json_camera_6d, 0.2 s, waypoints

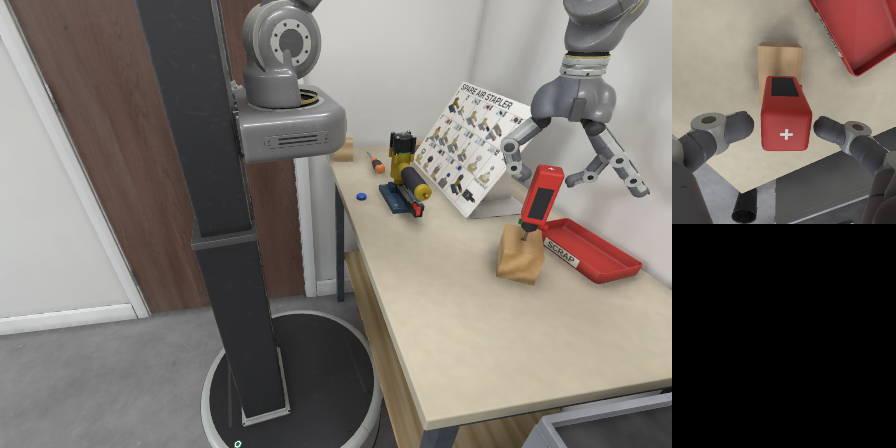R 387 -83 610, 5 84 54, 91 19 -37, 54, tips 0 -39 163, 30 125 157, 0 38 165, -30 125 157. Base. Camera 1295, -1 -84 -54
{"arm": {"position": [0.387, -0.083, 0.610], "rotation": [0.414, -0.504, 0.758, 0.909, 0.187, -0.372], "gripper": 0.054, "thumb": [0.000, -0.039, 0.163], "index": [0.030, 0.125, 0.157], "middle": [0.000, 0.038, 0.165], "ring": [-0.030, 0.125, 0.157]}, "base": [0.000, 0.000, 0.000]}

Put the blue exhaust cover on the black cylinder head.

{"arm": {"position": [0.386, -0.102, 0.599], "rotation": [0.402, -0.507, 0.762, 0.914, 0.181, -0.362], "gripper": 0.047, "thumb": [0.000, -0.036, 0.159], "index": [0.030, 0.124, 0.158], "middle": [0.000, 0.033, 0.160], "ring": [-0.030, 0.124, 0.157]}, "base": [0.000, 0.000, 0.000]}
